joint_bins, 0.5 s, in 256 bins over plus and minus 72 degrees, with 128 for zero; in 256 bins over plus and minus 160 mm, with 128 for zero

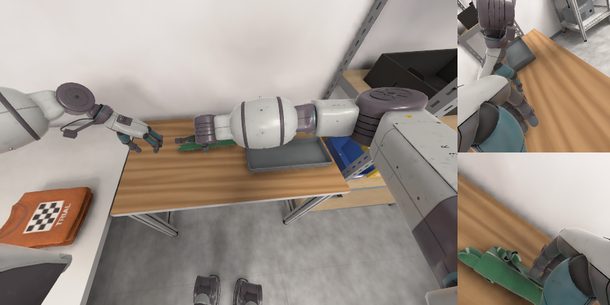R joints 100 16 -104 107 32 -73 89, 631 172 844, 3 1 -100, 96 27 3, 49, tips 22 23 153, 30 93 154, 5 93 154. L joints 71 84 -65 114 113 -55 -63, 520 382 915, 0 0 -100, -20 98 0, 48, tips 22 -24 153, 30 -92 155, 6 -92 154. Torso joints 480. Camera 187 9 1432, 57 7 -82, 13 -99 0

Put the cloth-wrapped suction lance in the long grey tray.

126 126 128 122 127 131 127 106 128 128 128 128 128 128 128 128 128 128 128 128 128 128 128 128 102 128 128 128 128 128 128 128 128 128 128
